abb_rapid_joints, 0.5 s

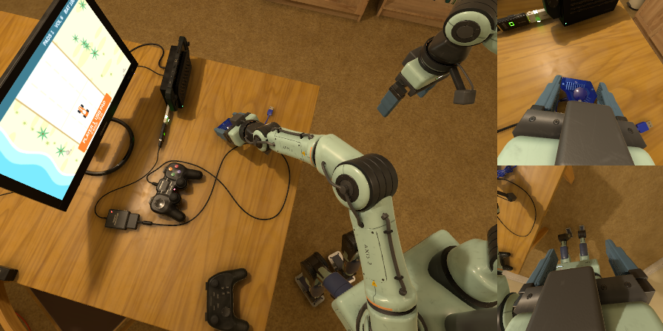R joints -32 9 -4 82 -21 90 27, 328 -118 318, 0 0 -100, 0 -100 0, 94. L joints -33 58 -49 81 8 -1 20, 607 184 28, 72 18 -67, 25 -97 1, 69. Torso joints 252. Camera 168 379 893, 31 -20 -93, -50 -87 2
T_ROB_R: MoveAbsJ [-32.1,9.2,-4.1,82.1,-21.5,89.6,26.6], vmax, fine, tool0;
T_ROB_R: g_MoveTo 94.0;
T_ROB_L: MoveAbsJ [-33.3,58.4,-49.4,80.9,8.4,-1.4,19.6], vmax, fine, tool0;
T_ROB_L: g_MoveTo 68.7;
Set_torso [251.7];

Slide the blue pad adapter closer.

T_ROB_R: MoveAbsJ [-32.1,9.1,-4.1,82.2,-21.4,89.6,26.6], vmax, fine, tool0;
T_ROB_L: MoveAbsJ [-53.2,76.8,-76.2,89.0,26.9,13.4,42.3], vmax, fine, tool0;
T_ROB_L: g_MoveTo 58.8;
